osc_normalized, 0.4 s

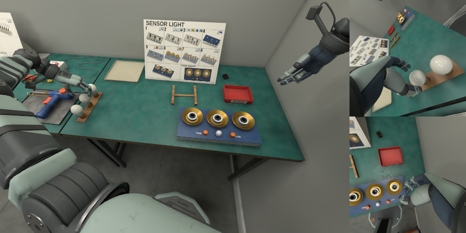R 578 -159 262, -42 55 -72, 58 -45 -68, 15, tips 12 25 104, 20 53 105, 5 53 105, -8 34 56. L 383 606 89, 0 1 -100, -49 87 1, 55, tips 13 -5 104, 20 -73 106, 5 -73 105, -8 -34 55. Base. Head 22 54. Camera 122 30 547, 54 22 -81, 37 -93 0

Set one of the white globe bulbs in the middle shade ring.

[0.000, 0.000, 0.000, 0.000, 0.000, 0.000, 0.62, 0.000, 0.000, 0.000, 0.000, 0.000, 0.000, 0.000, 0.000, 0.000, 0.000, 0.000, 0.000, 0.009, -0.006, -0.088, -0.009, -0.017, 0.013, -0.37, 0.000, 0.000, 0.000, 0.000, 0.000, 0.000, 0.000, 0.000, 0.000, 0.000, 0.000, 0.000, 0.000, 0.000, 0.000, 0.000, 0.000]
